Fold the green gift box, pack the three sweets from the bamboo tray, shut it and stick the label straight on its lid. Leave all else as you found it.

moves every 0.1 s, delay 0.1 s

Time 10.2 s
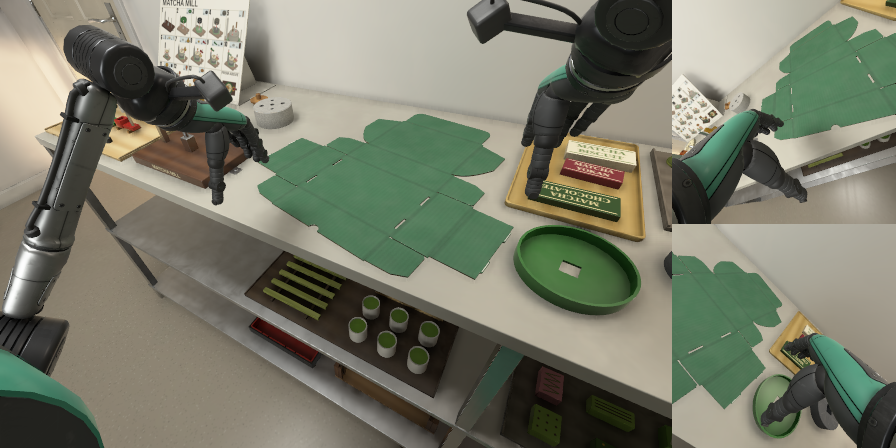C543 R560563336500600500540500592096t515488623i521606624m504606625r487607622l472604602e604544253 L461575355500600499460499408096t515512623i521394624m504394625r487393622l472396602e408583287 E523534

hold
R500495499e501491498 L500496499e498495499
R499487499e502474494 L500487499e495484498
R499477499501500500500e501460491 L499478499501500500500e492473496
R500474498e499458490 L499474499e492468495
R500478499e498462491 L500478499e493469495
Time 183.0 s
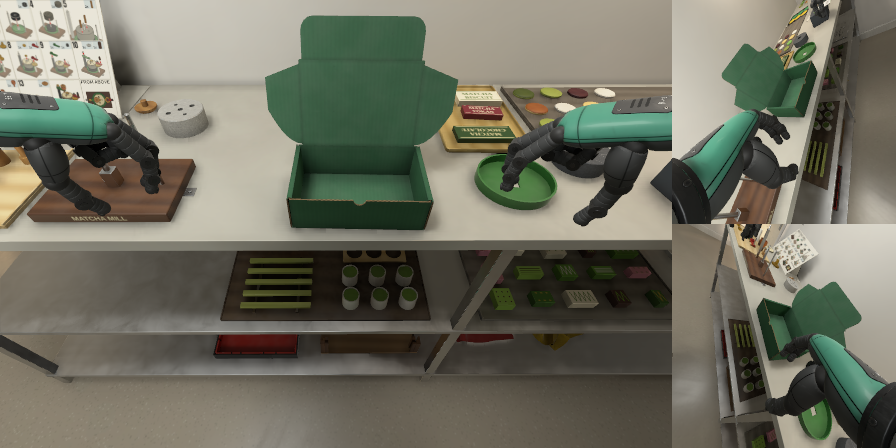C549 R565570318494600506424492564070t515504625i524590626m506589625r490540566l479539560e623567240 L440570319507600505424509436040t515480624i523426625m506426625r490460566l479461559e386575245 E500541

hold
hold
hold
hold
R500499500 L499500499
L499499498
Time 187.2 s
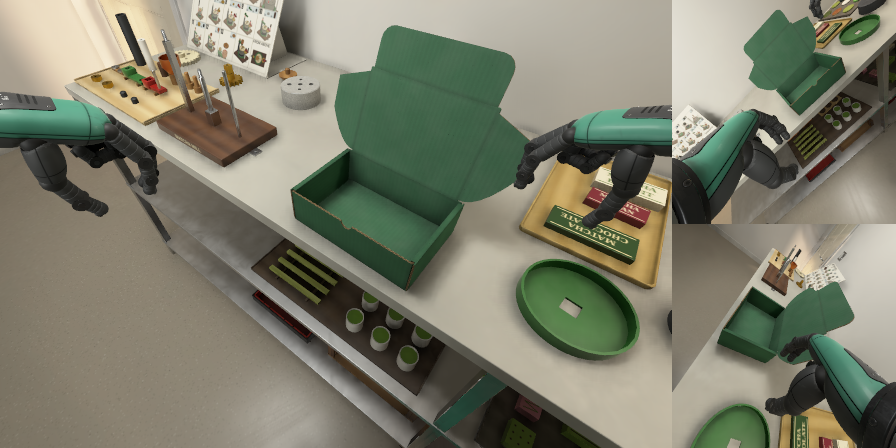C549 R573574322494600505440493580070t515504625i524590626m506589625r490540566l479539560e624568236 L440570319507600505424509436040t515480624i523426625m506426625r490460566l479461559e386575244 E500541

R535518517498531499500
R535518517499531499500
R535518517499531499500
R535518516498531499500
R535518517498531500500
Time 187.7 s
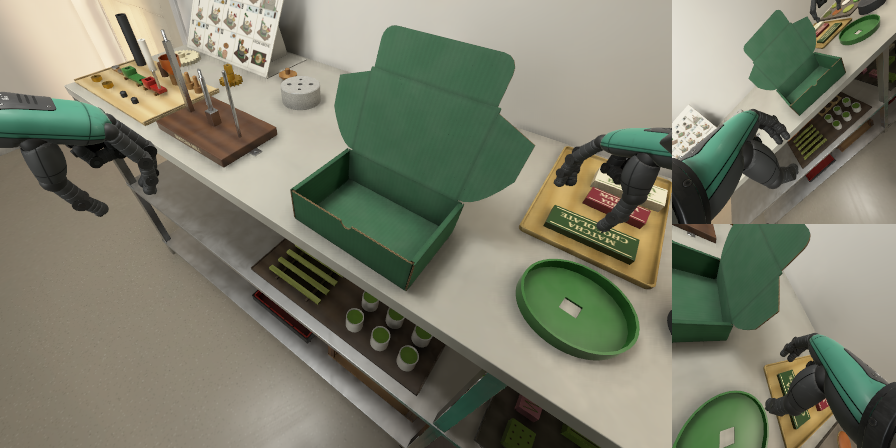C549 R591583330498600504491496600070t515504625i524590626m506589625r490540566l479539560e623570232 L440570319507600505424509436040t515480624i523426625m506426625r490460566l479461559e386575244 E500541

R535518517498531500500
R535518517498531499500
R535518517498531499500
R535518517498531499500e493507520
R533517515498528499500e490510521
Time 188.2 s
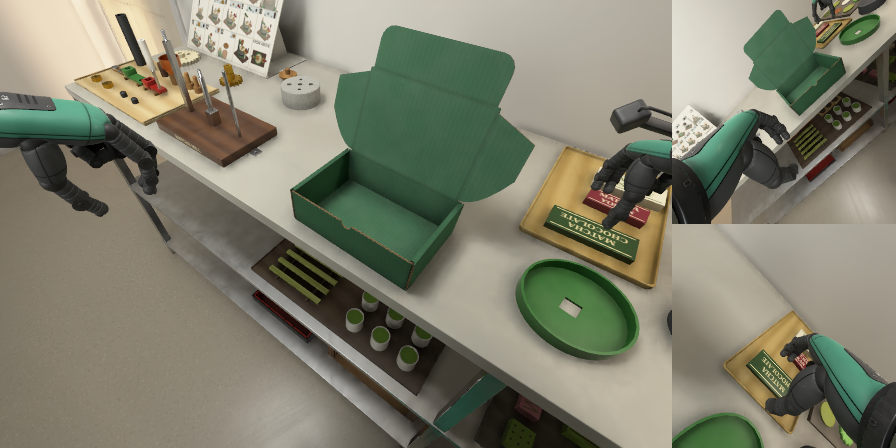C549 R610593339499600501545500589070t515504625i524590626m506589625r490540566l479539560e623569237 L440570319507600505424509436040t515480624i523426625m506426625r490460566l479461559e386575244 E500541

R520510510499518499500
R507504504
R501500500
hold
hold
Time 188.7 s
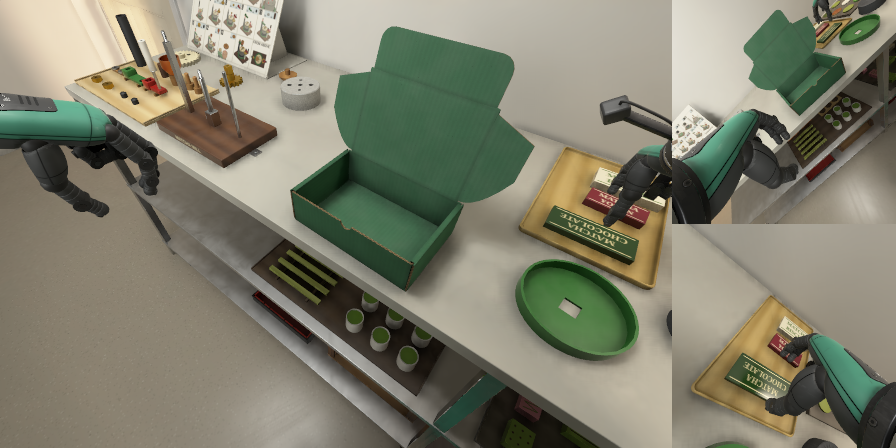C549 R617597342500600500563500577070t515504625i524590626m506589625r490540566l479539560e620572243 L440571319507600505424509436040t515480624i523426625m506426625r490460566l479461559e386575244 E500541

hold
R500510501
R500520501
R500526501500499500500
R501524501
R501520500
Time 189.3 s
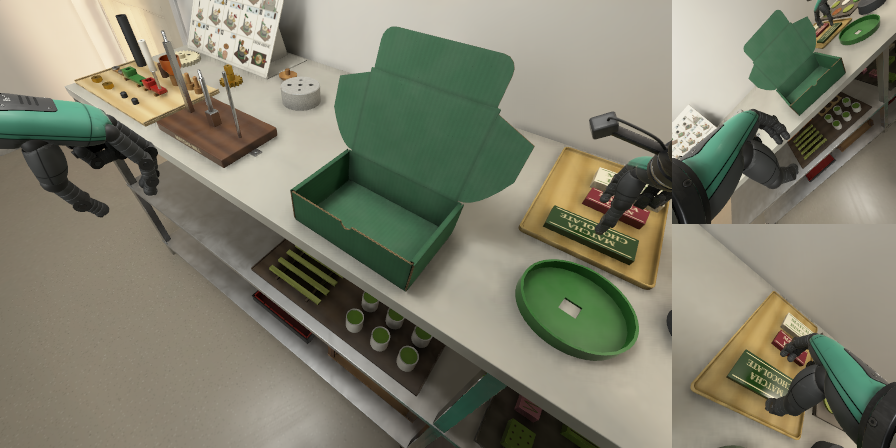C549 R617603343500600500563500578070t515504625i524590626m506589625r490540566l479539560e620574242 L440571319507600505424509436040t515480624i523426625m506426625r490460566l479461559e386575244 E500541

R500515500
R499514500
R499513500
R500513500
R501512500
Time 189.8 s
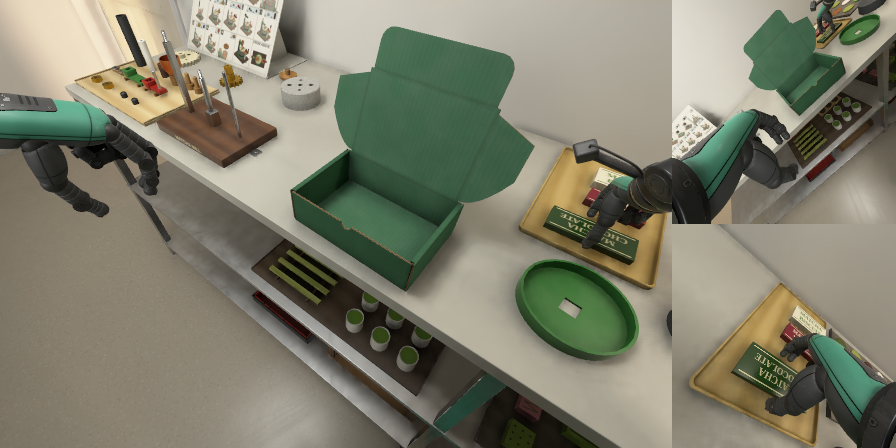C549 R617612343500600500562500578070t515504625i524590626m506589625r490540566l479539560e618576240 L440570319507600505424509436040t515480624i523426625m506426625r490460566l479461559e386575244 E500541

R500508500
R500506499m500501501
Rm500502501
hold
Rt500502500i500498500m500498501
Rt500508500i500493500m500492501
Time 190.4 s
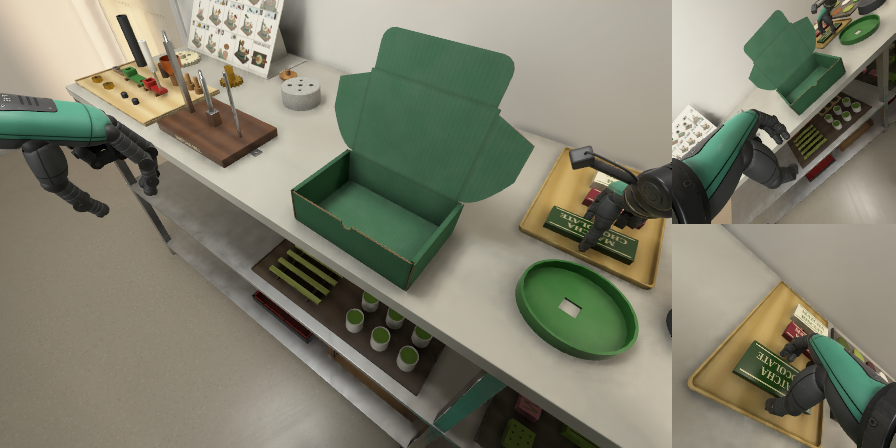C549 R617614343501600500562499578070t515504625i524590626m506588625r490540566l479539560e618577240 L440571319507600505424509436040t515480624i523426625m506426625r490460566l479461559e386575244 E500541

Rt500511500i500489500m500488501
Rt500511500i500489500m500488500
Rt500511500i500489500m500488500
Rt500501500i500499500m500501500
Rt500506500i499498500m500501500r500500499l500500499
Rt501510499i499497499m500499499r500500497l500500497
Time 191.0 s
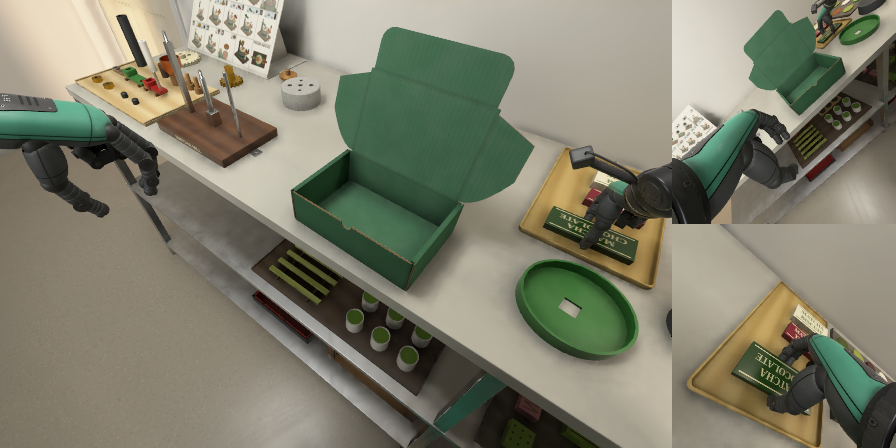C549 R618614343501600501562499578055t515509625i524579626m507579626r490540566l479539560e618577240 L440571319507600505424509436040t515480624i523426625m506426625r490460566l479461559e386575244 E500541

Rt501512499i499495499m500497499l501500497
Rt501513499i499493499m500494499r500500497
Ri499492499r500500497l501501498
Rl500500498
Rr500500497l500500498
Rr500500497l500500498
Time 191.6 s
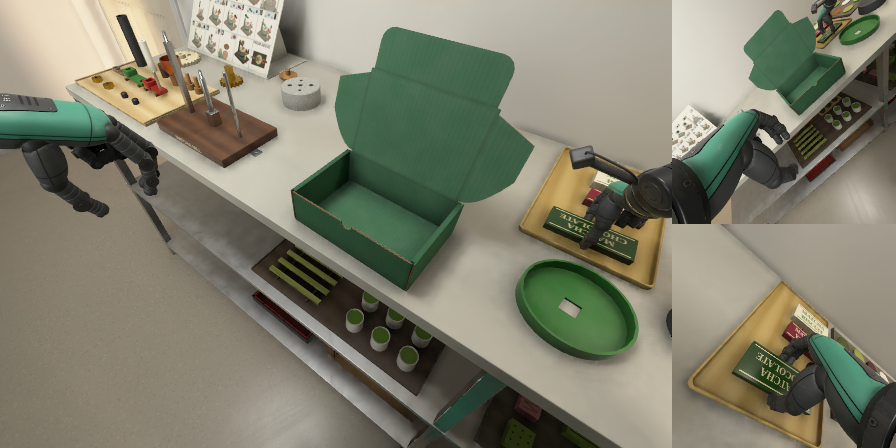C549 R617614343500600500562499578054t515510624i524579625m506580625r491540560l479540555e618577240 L440571319507600505424509436040t515480624i523426625m506426625r490460566l479461559e386575245 E500541

R500505499
R500500499r499501498l500501498
R500491499
R500470500
R499449499500499500500r500501499l500501498
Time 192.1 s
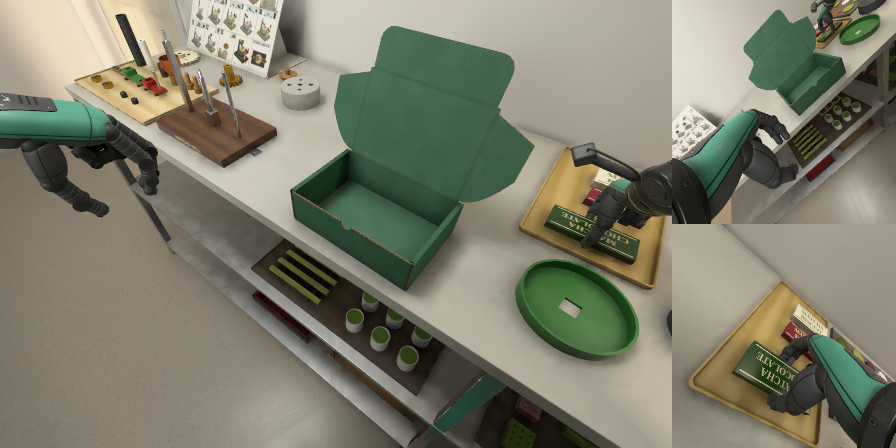C549 R617609343500600500563500578054t515511624i524579625m506579625r490541558l478541553e618576240 L440570319507600505424508436040t515480624i523426625m506426625r490460566l479461559e386575244 E500541

R493447493500493500500e511480501
R486457486500486500500
R481474480500479500500r500501499
R478485476500473500500
R475492474500469500500
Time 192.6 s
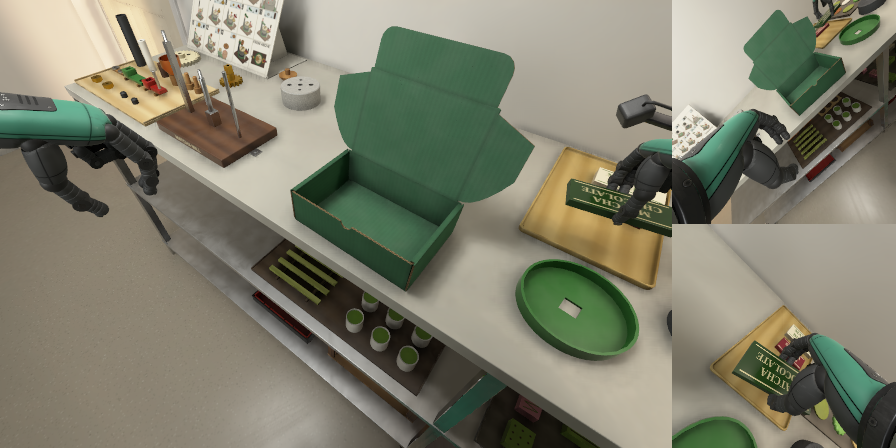C549 R610590335501600500538500593054t515511624i524579625m507579625r490542556l478542551e624568234 L440570319507600505424509436040t515480624i523426625m506426625r490460566l479461559e386575244 E500541

R473494473500468501500
R472495473500468501500
R472495475500469500500
R467496479500469500500
R461497483499469500500
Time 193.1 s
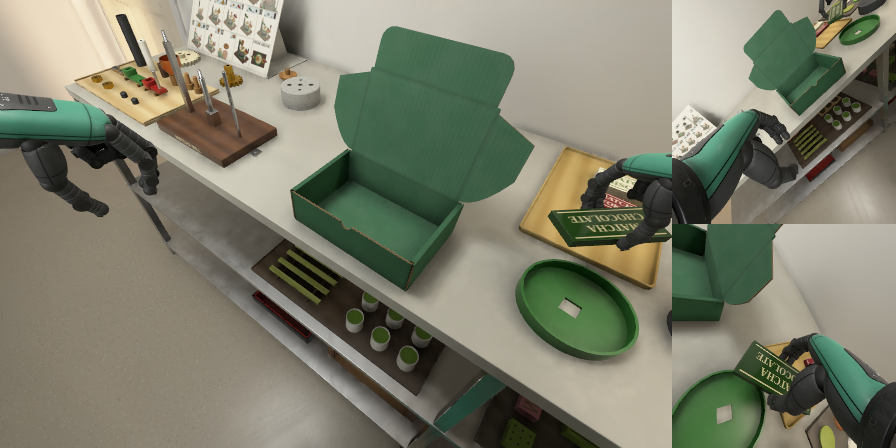C549 R594588322501600501482500598054t515511624i524579625m507579625r490542556l478542551e622573225 L440570319507600505424509436040t515480624i523426625m506426625r490460566l479461559e386575244 E500541

R454498490499468500500
R448499496500468501500
R445500501500469501500e506485527
R445501504500471501500e501491536
R448501512500479501500e489507544
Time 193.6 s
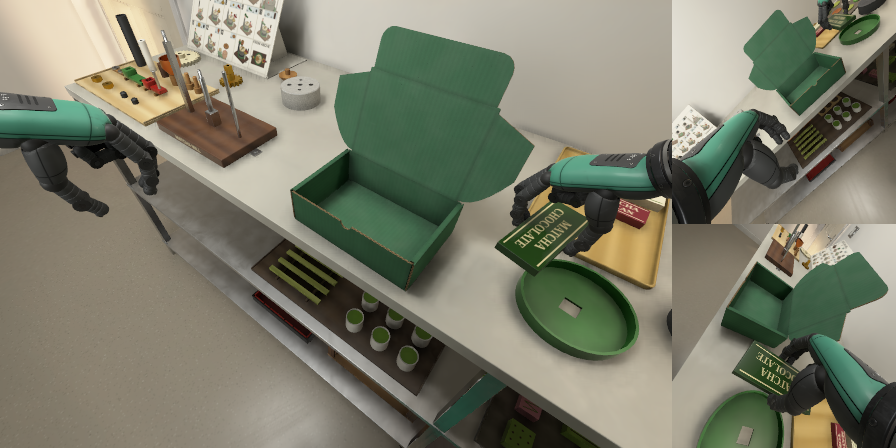C549 R568587320501600500432501573054t515511624i524579625m507579625r490542556l478542551e624567235 L440570319507600505424508436040t515480624i523426625m506426625r490460566l479461559e386575244 E500541

R449502520500487501500e477521550
R448502528500494501500
R449503533
R450503537
R450503537
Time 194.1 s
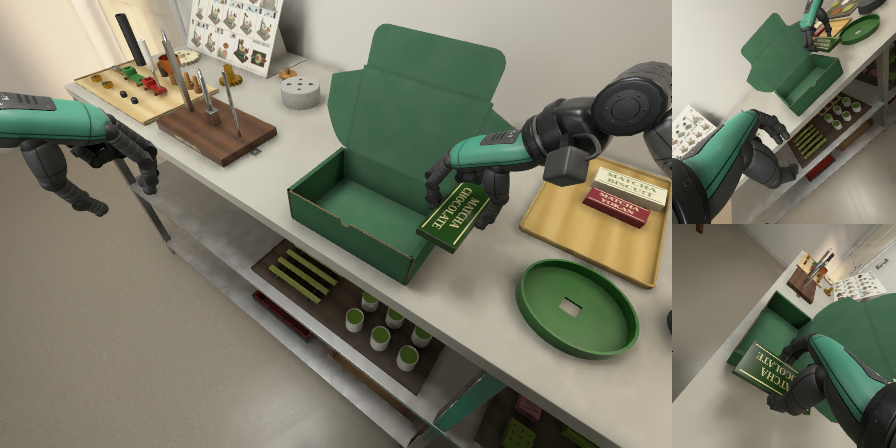C549 R542589335500600499424501565054t515511624i524579625m506579625r490542556l478542551e608576262 L440570319507600505424508436040t515480624i523426625m506426625r490460566l479461559e386575244 E500541

R450503536
R450503536
R450504537
R452504535501500500500
R468502523
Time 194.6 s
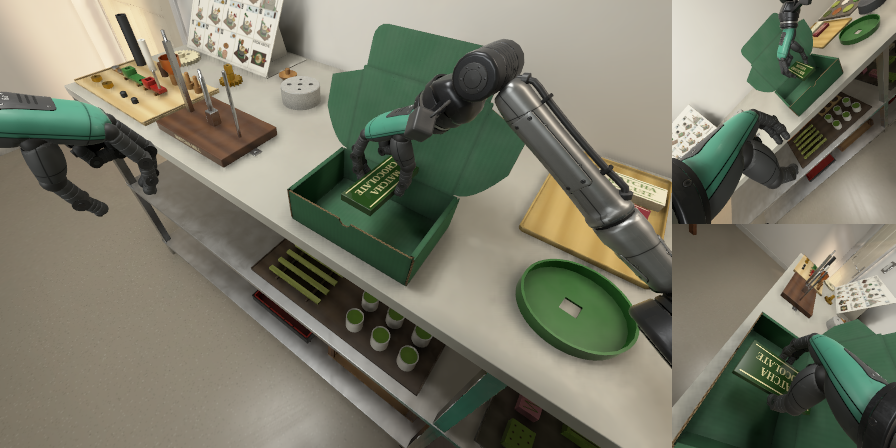C549 R516591353501600499423501564054t515511624i524579625m506579625r490542556l478542551e585576282 L440570319507600505424508436040t515480624i523426625m506426625r490460566l479461559e386575244 E500541

hold
R500500502
hold
hold
hold
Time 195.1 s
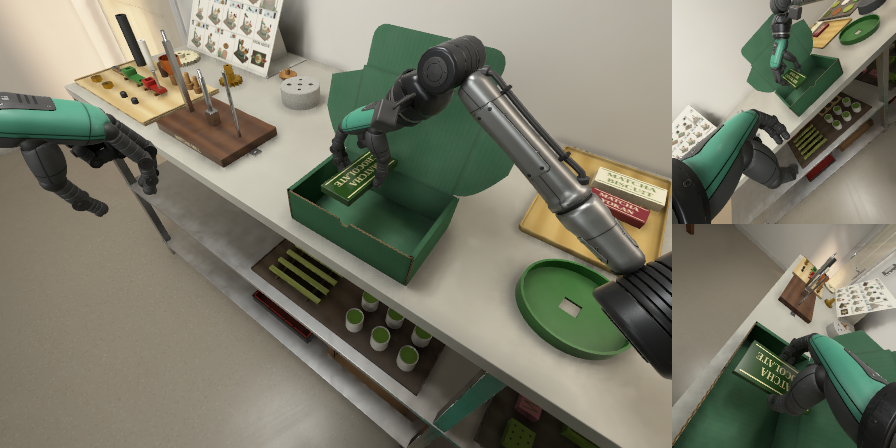C549 R513591356500600500424500564054t515511624i524579625m506579625r490542556l478542551e582576284 L440570319507600505424508436040t515480624i523426625m506426625r490460566l479461559e386575244 E500541

R497500504500498500500
R496503506500496501500
R497513505500496501500
R499525502
R500531500
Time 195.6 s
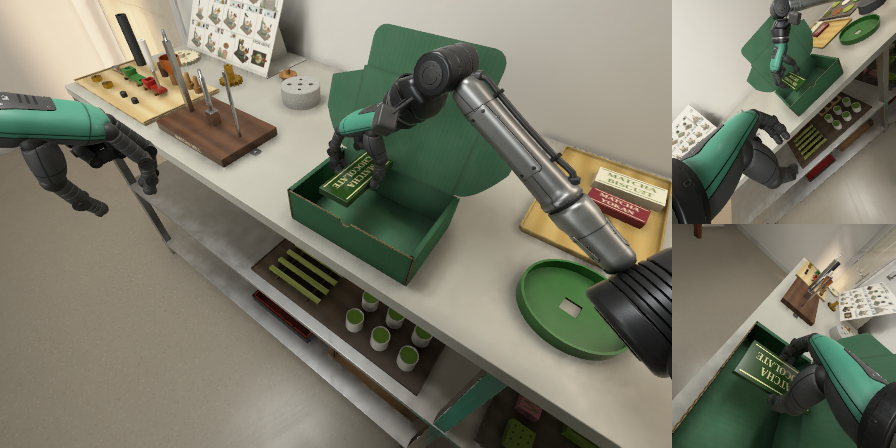C549 R512597358500600500421500561054t515511624i524579625m506579625r490542556l478542551e581577283 L440570319507600505424509436040t515480624i523426625m506426625r490460566l479461559e386575244 E500541

R500531500
R500530500
R500529499
R500521499
R500513500
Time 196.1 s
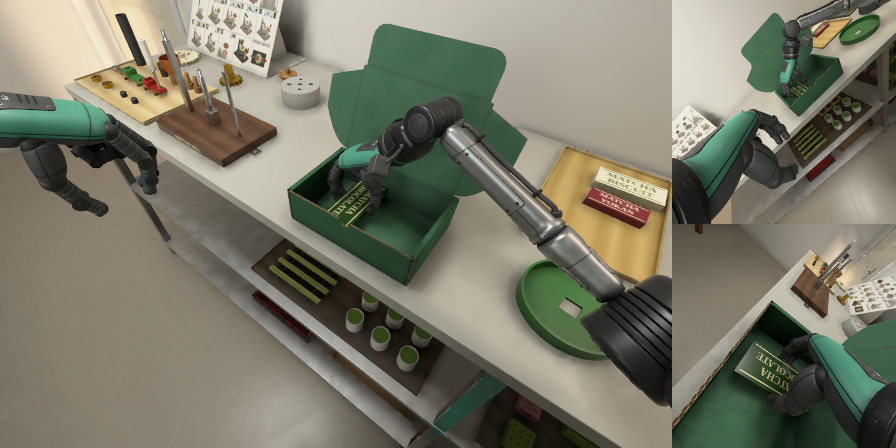C549 R512612358500600500421500561054t515511624i524579625m506579625r490542556l478542551e581582279 L440570319507600505424509436040t515480624i523426625m506426625r490460566l479461559e386575244 E500541

R501508500
R500508500
R500505500
hold
hold
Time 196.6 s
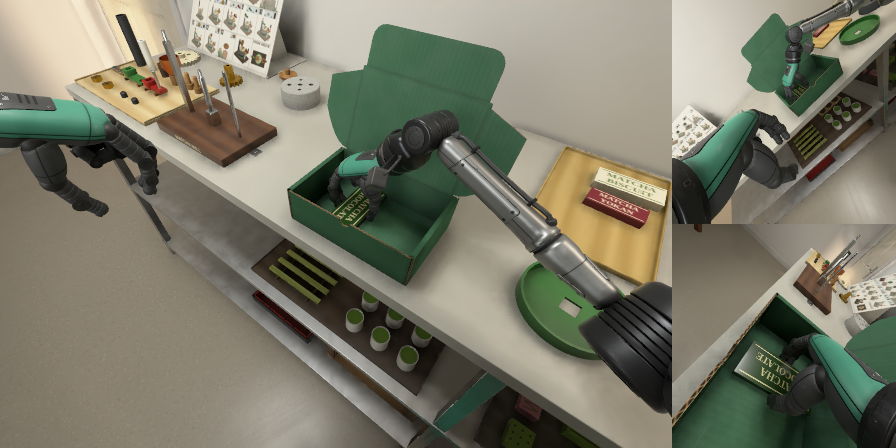C549 R512614358500600500421500561054t515511624i524579625m506579625r490542556l478542551e581583279 L440570319507600505424509436040t515480624i523426625m506426625r490460566l479461559e386575244 E500541

Rt499513499i500493500r500501500
hold
hold
R500500500
hold
hold
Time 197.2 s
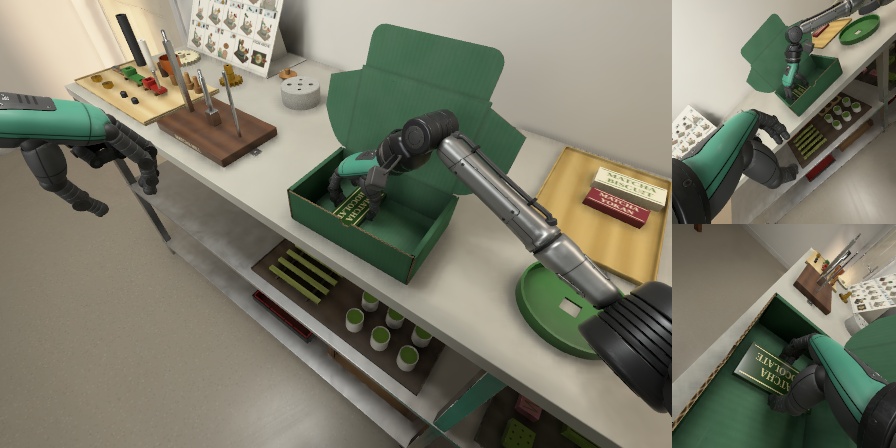C549 R512614358500600500421500561053t514511624i524579626m507579625r490543556l478542551e581583279 L440570319507600505424509436040t515480624i523426625m506426625r490460566l479461559e386575244 E500541

hold
R500499500
Rt502513499
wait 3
Rt501506500i500496500m500497500
Rt499500500i500499500m500499500
Rt500499500i500501500m500501500
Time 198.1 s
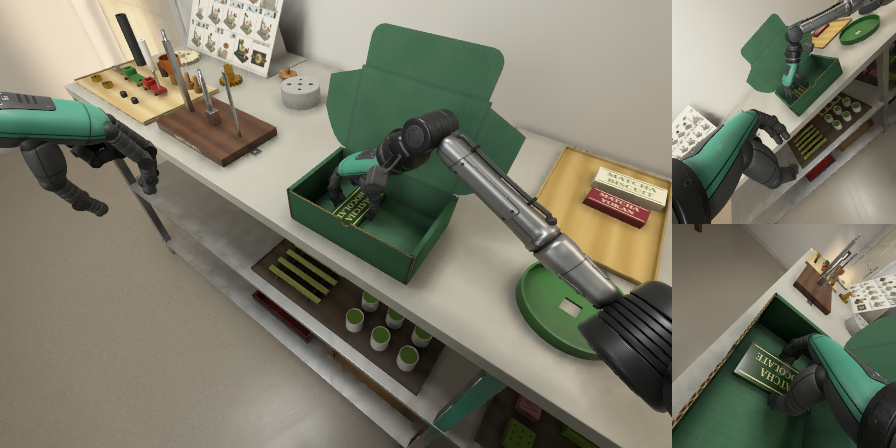C549 R511614358500600500421500561055t514509624i524579626m507580625r490543556l478542551e580583279 L440570319507600505424509436040t515480624i523426625m506426625r490460566l479461559e386575244 E500541

Rt500499500i500502500m500502500
Rt500499500i500503500m500503500
Rt500498500i500503500m500503500
Rt500495500i500507500m500506500r500499502l500499503
Rt500497500r500498506
Rt501499500r500499505l501498506
hold
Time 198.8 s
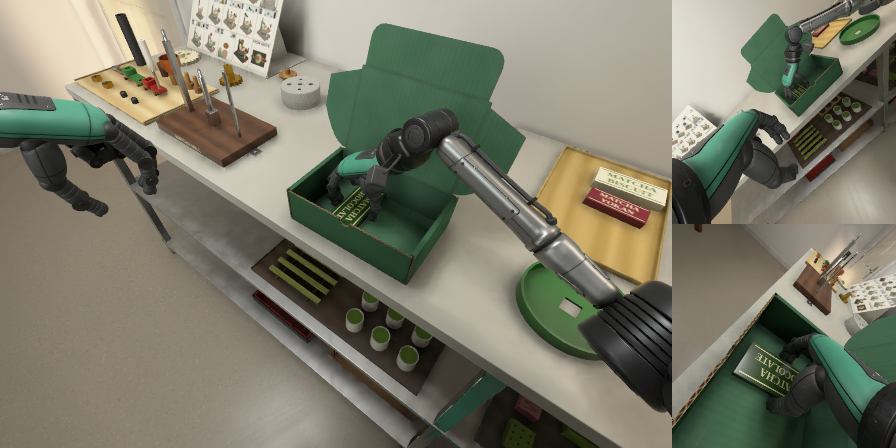C549 R511614358500600500421500561067t514505624i524587626m507586625r490542559l478541553e580583279 L440570319507600505424509436040t515480624i523426625m506426625r490460566l479461559e386575244 E500541

Rr500500502l500500503
Rr500500502l500500502
R500498499l500500502
R501494499r500500502
R501480499
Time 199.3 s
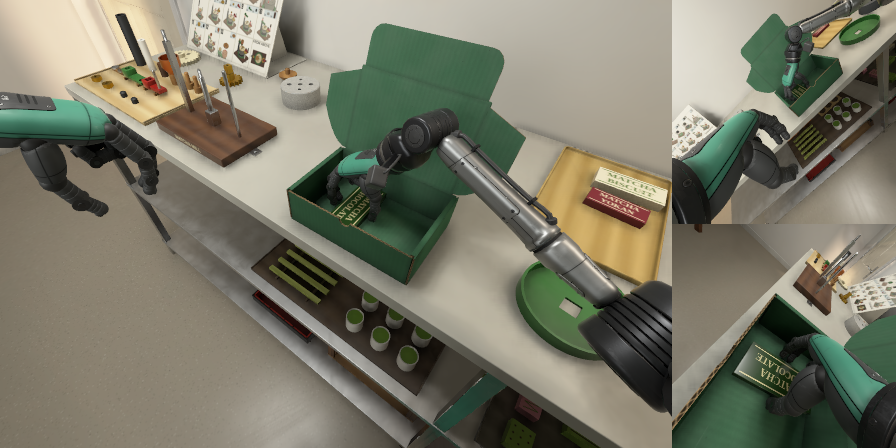C549 R511614358500600500421500561067t515505624i524588626m507587625r490541563l478539558e581583279 L440570319507600505424509436040t515480624i523426625m506426625r490460566l479461559e386575244 E500541

R501459499
R503445497r500499501l500500501
R508443493
R519456484500501499500i499500500r500499501
R534474472
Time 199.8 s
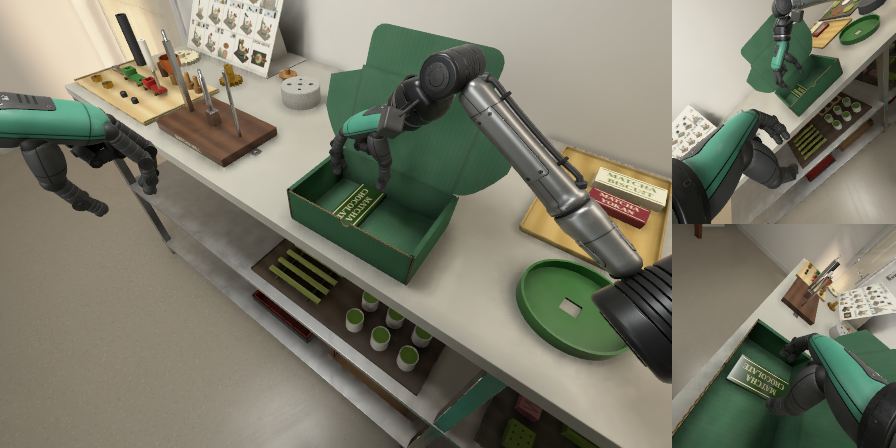C549 R514591356500600501421499561067t515505624i524588626m507587625r490540565l478539560e582577283 L440570319507600505424509436040t515480624i523426625m506426625r490460566l479461559e386575244 E500541

R544491464500501500500
R547499461499501500500
R547501461499501500500
R547501461499501500500
R547502461499501500500
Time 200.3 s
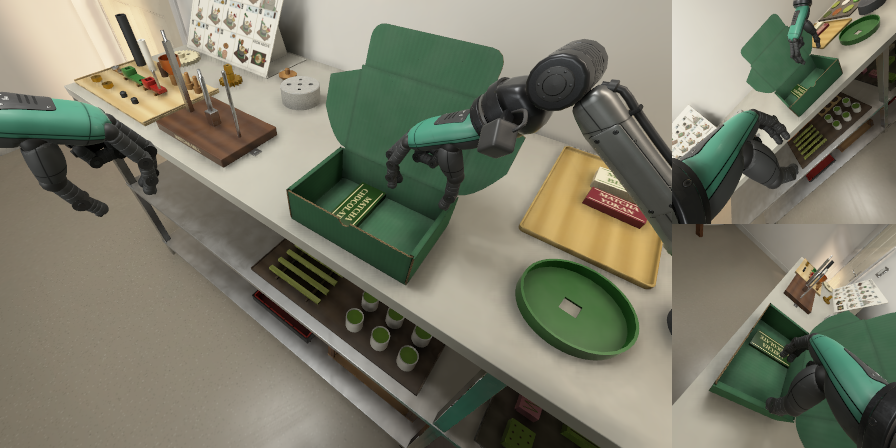C549 R536587337500600501422499563067t515506624i523588626m507587625r490540566l478539560e602577269 L440570319507600505424509436040t515480624i523426625m506426625r490460566l479461559e386575244 E500541

R547502461499502500500
R549502464499504500500
R551502472499508500500
R552501481499515500500e515492451
R556501491499523500500e500511460
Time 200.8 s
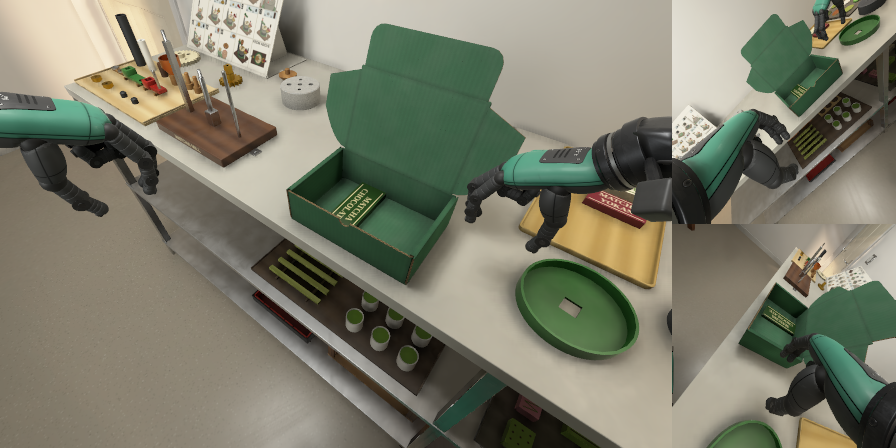C549 R564587319500600501431499573067t515505624i523588626m507587625r490540566l478539560e623569236 L440570319507600505424509436040t515480624i523426625m506426625r490460566l479461559e386575244 E500541

R560502498499528499500e494517468
R562501503499531499500
R561502508499531499500
R558504516499531500500
R553506526499531500500
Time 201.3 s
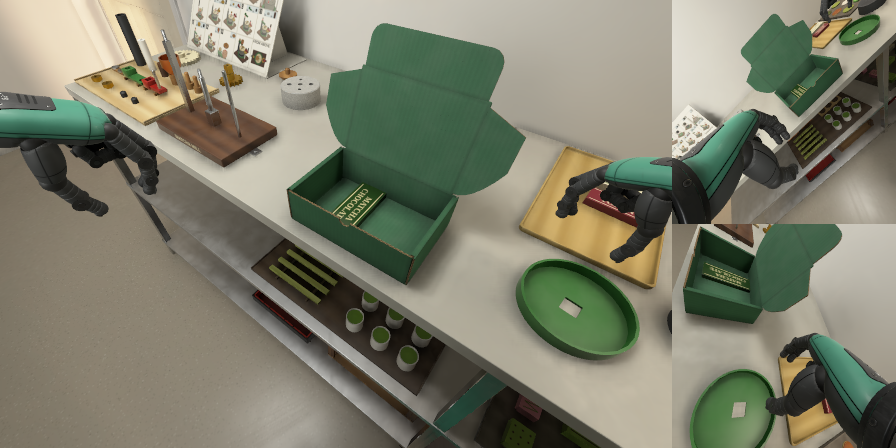C549 R592587321500600500472500596067t515505624i523588626m507587625r490540566l478539560e621575225 L440570319507600505424509436040t515480624i523426625m506426625r490460566l479461559e386575244 E500541

R549508535499531499500
R546509540500530499500
R545509541500530499500
R545509541500530499500
R546509542501530499500e493499539
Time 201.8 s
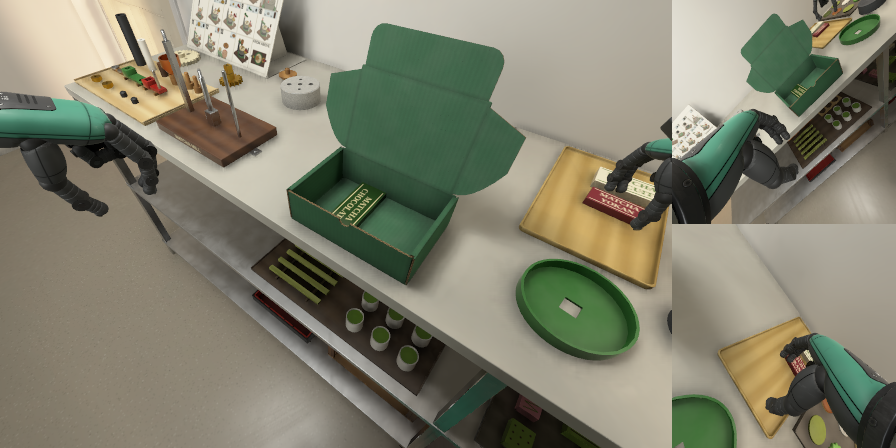C549 R619592341499600499531501595067t515506624i523588626m507587625r490540566l478539560e624567237 L440570319507600505424509436040t515480624i523426625m506426625r490460566l479461559e386575244 E500541

R545510542501529499500e484508545
R544510542501529499500
R536508534501524499500
R519505518500513499500
hold
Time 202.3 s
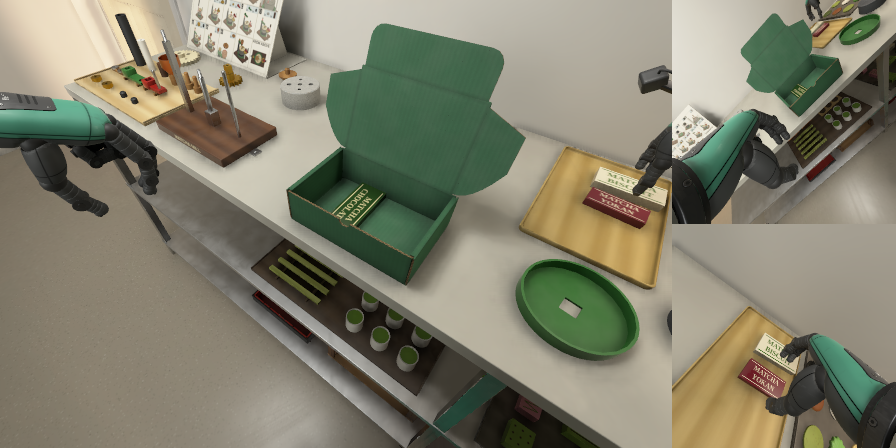C549 R638595358499600500567501574067t515506624i523588626m507587625r490540566l478539560e616569256 L440570319507600505424508436040t515480624i523426625m506426625r490460566l479461559e386575244 E500541

hold
R500501500
hold
hold
hold
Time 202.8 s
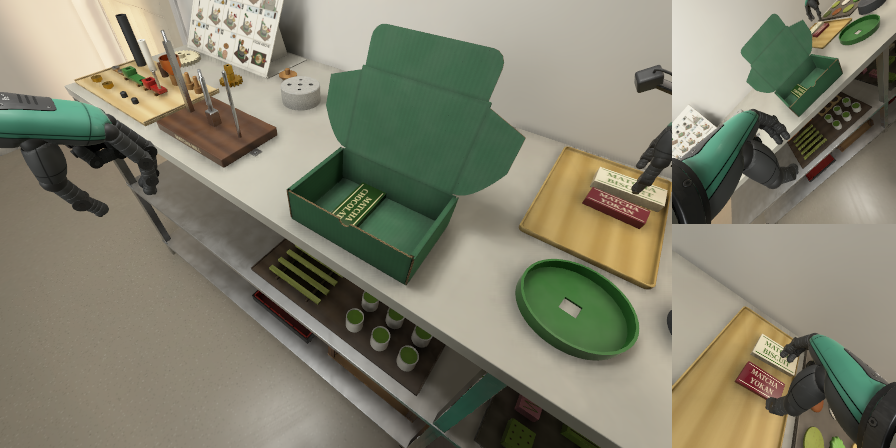C549 R638595359500600500568500574067t515506624i523588626m507587625r490540566l478539560e615569258 L440570319507600505424509436040t515480624i523426625m506426625r490460566l479461559e386575244 E500541

R499510499500501500500t500502500m500498500
R499519498t500505500i500498500m500495500
R499525498
R499523498i500497500
R499520499i500497500
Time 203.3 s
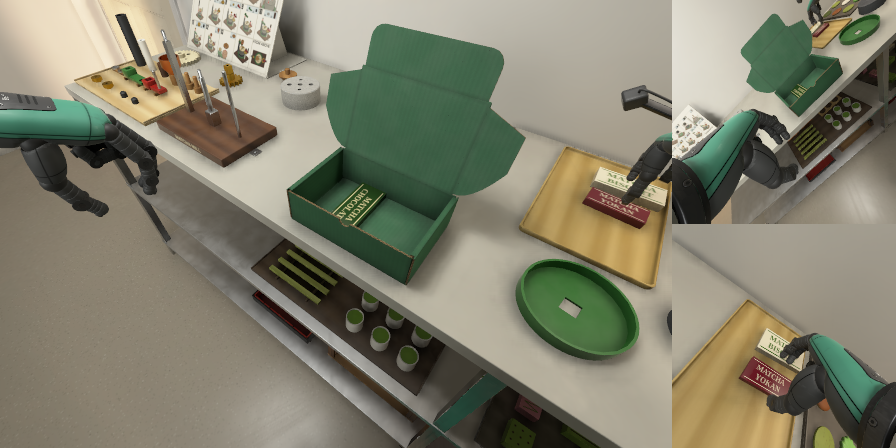C549 R638603358500600499568501573060t515510624i523586626m507583625r490540566l478539560e615571257 L440570319507600505424509436040t515480624i523426625m506426625r490460566l479461559e386575244 E500541

R500515499i500497500
R500513500t500502500i500501500m500499500
R500513500t500508500i500499500m500496500r500500499l501500498
R500513500t500501500i500500499m500499500r499500500l501500500
R500512500t500498500i500498500m500501500r500500501
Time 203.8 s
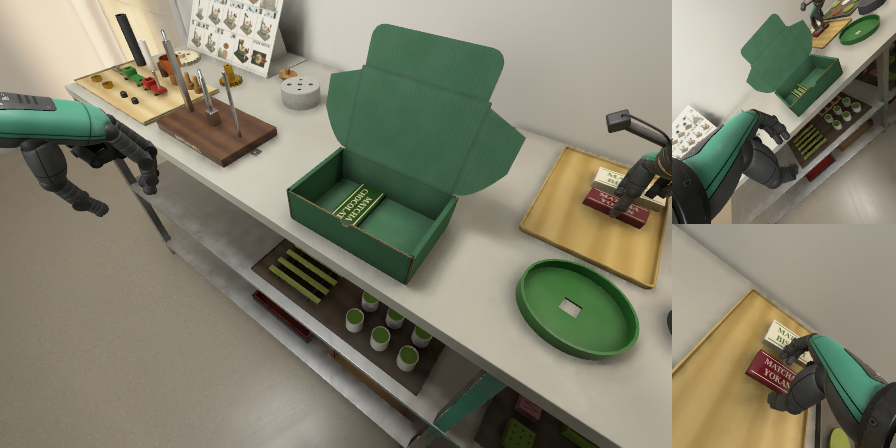C549 R638612358500600500568500573053t515514624i523584626m507580625r490540565l479539559e614574256 L440570319507600505424509436040t515480624i523426625m506426625r490460566l479461559e386575244 E500541

R500507500i500499500r500500501
R500503500500501500500m500502500
Rm500503500
R500502500500500500500
hold
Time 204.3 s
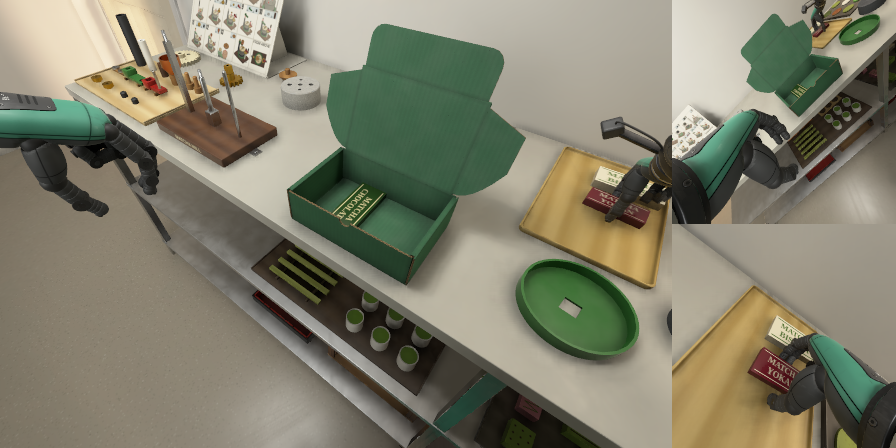C549 R638614358500600500569500573056t515511624i523583626m507582625r490540566l479539560e614575255 L440570319507600505424509436040t515480624i523426625m506426625r490460566l479461559e386575244 E500541

Ri501499500
Rt500503500i501497500m500498501
Rt500509500i500492500m500492501
Rt500512500i500488500m500488500
Rt500511500i500488500m500488500
Rt500503500i500501500m500488500
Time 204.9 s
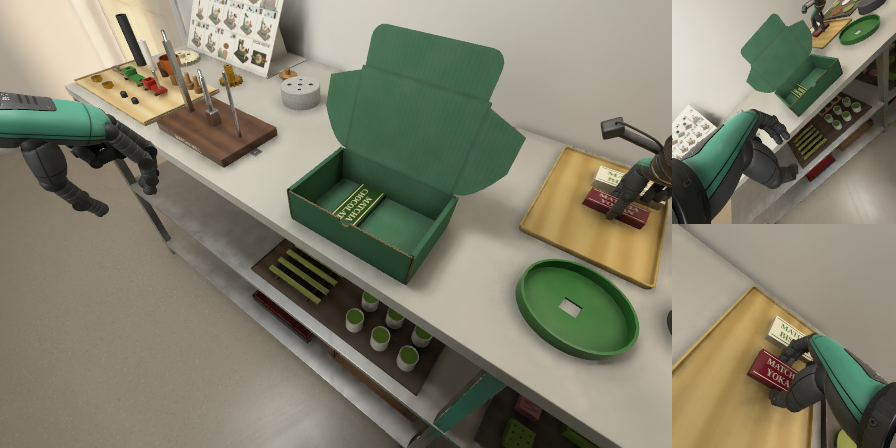C549 R638614358500600500569499573042t515518625i524575626m507575626r490540566l479539560e614575255 L440570319507600505424509436040t515480624i523426625m506426625r490460566l479461559e386575244 E500541

R500502499t500504499i499499499m500500499r500500499l500500499
Rt500509498i499497499m499499499r500500497l500500498
Rt501513498i499494499m499498498l500500497
Rt501512498r500500497
Rt501512498i500493499m500494499r500500497l501500497
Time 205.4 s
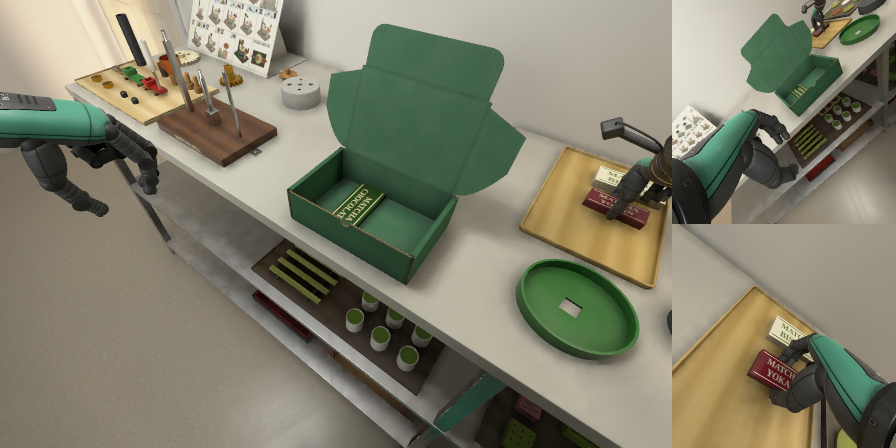C549 R638614358500600500568500573041t515519624i523575625m506575625r490540563l479539557e614575255 L440570319507600505424509436040t515480624i523426625m506426625r490460566l479461559e386575244 E500541

Rr500500497
Rr500500497l501501498
Ri499493499r500500497l500500498
hold
R500501500r500501498l500500498
R500496500
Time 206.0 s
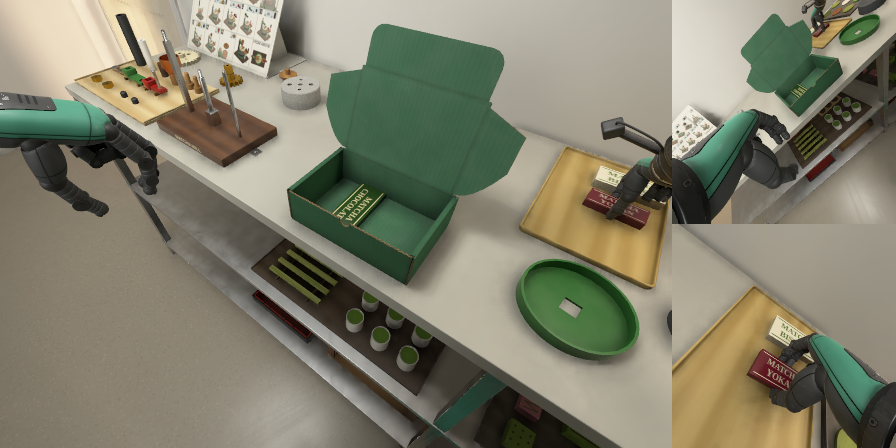C549 R638614358500600500569500573040t515519624i524574625m506575625r491540559l479540553e614575255 L440570319507600505424509436040t515480624i523426625m506426625r490460566l479461559e386575244 E500541

R500487499
R500465499r499501499l500501499
R497447497500499500500
R487447488500491500500
R476460477500483500500r500501499l500501499
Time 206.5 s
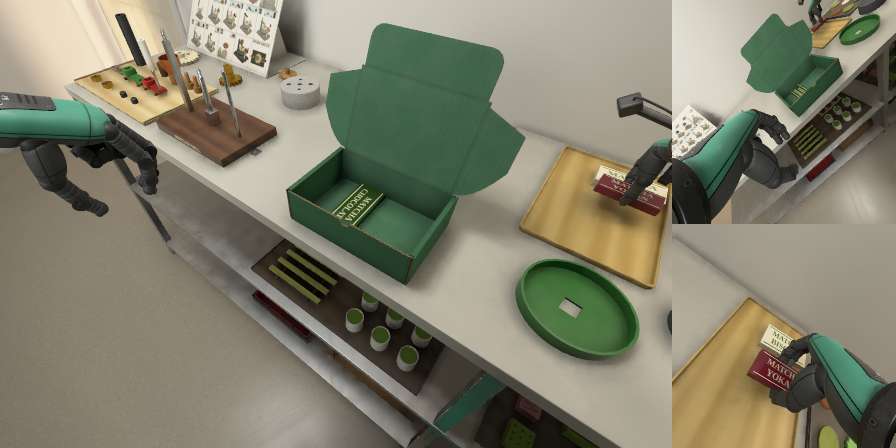C549 R637601357500600500568500573040t515519624i524574625m506575625r490541557l479541552e615572256 L440570319507600505424508436040t515480624i523426625m506426625r490460566l479461559e386575244 E500541

R465477466500476500500e522487461
R458489459500471500500e521487452
R453495456499468500500e514493453
R452495456499468501500e505504460
R453496457499468501500
